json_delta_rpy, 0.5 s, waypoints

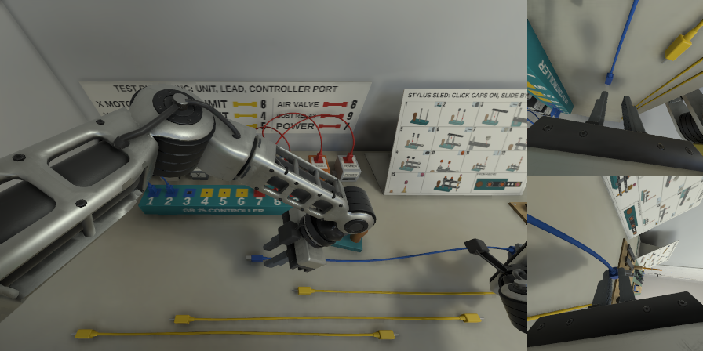R 304 -562 66, 58 -71 -40, 37 -21 91, 13. L 300 -15 70, -4 61 -79, -100 -6 0, 26. Base. Head 0 48. Camera 119 0 529, 67 0 -74, 0 -100 0

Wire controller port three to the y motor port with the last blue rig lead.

{"right": {"position": {"x": -1.9, "y": 2.8, "z": 10.2}, "rotation": {"roll": 3.6, "pitch": -20.8, "yaw": -3.8}, "grip": 0.00}, "left": {"position": {"x": 0.1, "y": 0.1, "z": 0.1}, "rotation": {"roll": 0.0, "pitch": 0.1, "yaw": -0.1}}, "base": {"forward": -0.1, "left": 0.0, "turn_left": 0.0}}
